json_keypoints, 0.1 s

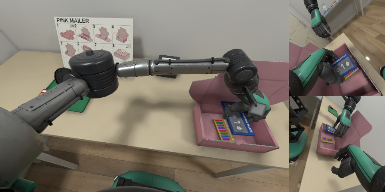R 377 -466 923, 2 7 -100, 37 93 8, 27, tips 15 26 124, 21 68 125, 4 68 125, -12 69 121, -27 71 109. L 388 -245 905, -1 0 -100, -7 100 0, 61, tips 15 -7 124, 21 -84 125, 4 -83 125, -13 -83 122, -27 -90 109. Base. Head 12 45. Camera 134 17 1284, 59 15 -79, 20 -98 -3
{"right": {"points": [374.4, -474.5, 1042.6, 368.7, -487.8, 921.1, 386.0, -443.8, 924.8], "thumb": [14.6, 25.8, 123.9], "index": [21.1, 68.3, 125.3], "middle": [3.9, 68.1, 124.7], "ring": [-12.4, 68.6, 121.5], "little": [-27.2, 70.9, 109.4]}, "left": {"points": [389.2, -244.8, 1025.1, 385.3, -204.1, 905.1, 391.4, -285.2, 905.0], "thumb": [15.3, -7.2, 124.5], "index": [21.0, -83.6, 125.0], "middle": [3.7, -83.4, 125.0], "ring": [-12.6, -83.1, 121.6], "little": [-27.1, -90.3, 108.8]}, "base": [0.0, 0.0, 0.000], "head": [0.208, 0.787]}

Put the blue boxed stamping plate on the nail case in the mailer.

{"right": {"points": [374.5, -475.1, 1042.1, 368.7, -488.2, 920.6, 386.0, -444.3, 924.3], "thumb": [14.6, 25.9, 124.2], "index": [21.1, 68.2, 125.0], "middle": [3.8, 67.4, 124.7], "ring": [-12.4, 68.4, 121.4], "little": [-27.2, 71.0, 109.4]}, "left": {"points": [391.1, -248.1, 1010.7, 387.8, -215.4, 890.6, 392.8, -281.9, 890.9], "thumb": [15.3, -21.1, 124.4], "index": [21.0, -76.0, 124.5], "middle": [3.8, -78.0, 124.2], "ring": [-12.6, -81.6, 121.6], "little": [-27.1, -90.0, 108.9]}, "base": [0.1, 0.1, 0.000]}
